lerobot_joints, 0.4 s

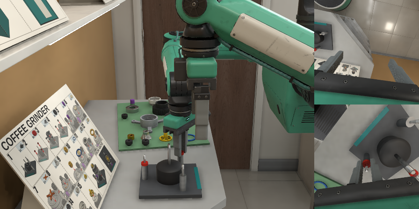R joints 94 -8 -95 87 -86 85 -51, 457 194 952, 0 0 -100, 57 82 0, 19. L joints 166 80 -137 100 -74 115 -162, 430 559 1201, 0 0 -100, 0 100 0, 110. Torso joints 609. Camera 476 1187 1457, 5 -94 -34, -100 -4 -3
{"right_j1.pos": 94.2, "right_j2.pos": -7.6, "right_j3.pos": -95.1, "right_j4.pos": 87.4, "right_j5.pos": -85.9, "right_j6.pos": 84.6, "right_j7.pos": -50.7, "right_grip.pos": 17, "left_j1.pos": 165.8, "left_j2.pos": 79.8, "left_j3.pos": -137.2, "left_j4.pos": 99.8, "left_j5.pos": -74.4, "left_j6.pos": 115.5, "left_j7.pos": -161.7, "left_grip.pos": 100, "t1.pos": 609.2}

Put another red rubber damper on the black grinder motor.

{"right_j1.pos": 94.1, "right_j2.pos": -7.7, "right_j3.pos": -95.2, "right_j4.pos": 87.3, "right_j5.pos": -85.9, "right_j6.pos": 84.6, "right_j7.pos": -50.8, "right_grip.pos": 31, "left_j1.pos": 165.8, "left_j2.pos": 79.8, "left_j3.pos": -137.3, "left_j4.pos": 99.8, "left_j5.pos": -74.4, "left_j6.pos": 115.5, "left_j7.pos": -161.8, "left_grip.pos": 100, "t1.pos": 609.1}
